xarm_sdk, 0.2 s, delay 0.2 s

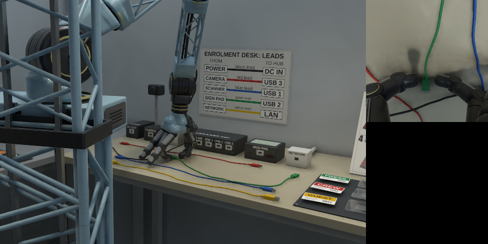R 569 -161 4, 0 7 -100, -73 69 4, 26, tips 0 -26 157, 30 125 157, 0 24 160, -30 124 158. Camera -802 -481 419, 96 21 -19, 21 -98 2
arm.set_servo_cartesian([568.8, -160.8, 3.7, 177.6, 3.0, -133.5])
arm.set_gripper_position(147)
arm.move_thumb(0.0, -25.9, 157.1)
arm.move_index(30.3, 124.6, 156.9)
arm.move_middle(0.0, 23.8, 159.9)
arm.move_ring(-30.3, 123.7, 158.0)

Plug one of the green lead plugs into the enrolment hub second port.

arm.set_servo_cartesian([568.7, -160.6, 1.2, 177.6, 3.0, -133.6])
arm.set_gripper_position(131)
arm.move_thumb(0.0, -23.1, 158.2)
arm.move_index(30.3, 124.5, 157.0)
arm.move_middle(0.0, 20.8, 160.3)
arm.move_ring(-30.3, 124.7, 156.9)
